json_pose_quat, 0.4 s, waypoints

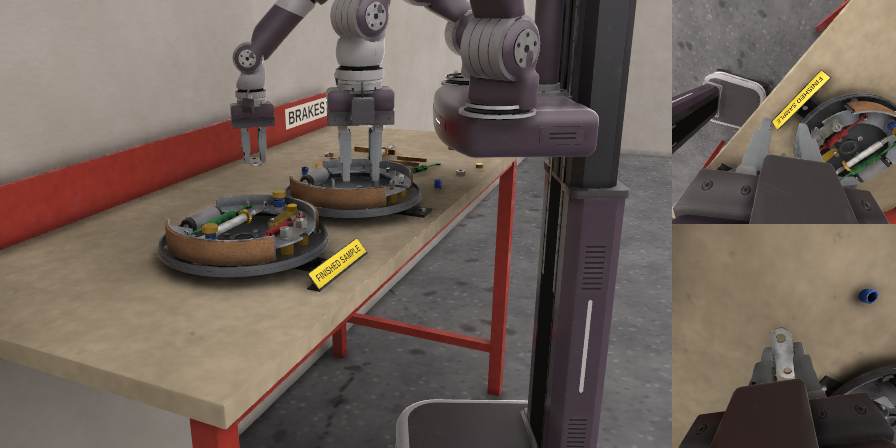R 554 -135 914, 0 0 -100, -96 -28 0, 25. L 295 382 1013, 1 0 -100, 99 13 1, 32. Base. Camera 262 1373 1269, 7 -94 -32, -100 -6 -2
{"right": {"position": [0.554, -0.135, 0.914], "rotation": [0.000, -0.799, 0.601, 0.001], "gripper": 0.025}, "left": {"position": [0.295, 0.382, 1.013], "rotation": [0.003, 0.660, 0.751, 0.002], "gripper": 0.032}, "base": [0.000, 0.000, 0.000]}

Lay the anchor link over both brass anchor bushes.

{"right": {"position": [0.548, -0.133, 0.918], "rotation": [0.001, -0.799, 0.601, -0.002], "gripper": 0.000}, "left": {"position": [0.289, 0.384, 1.014], "rotation": [0.006, 0.660, 0.751, 0.004]}, "base": [-0.068, 0.025, 0.002]}
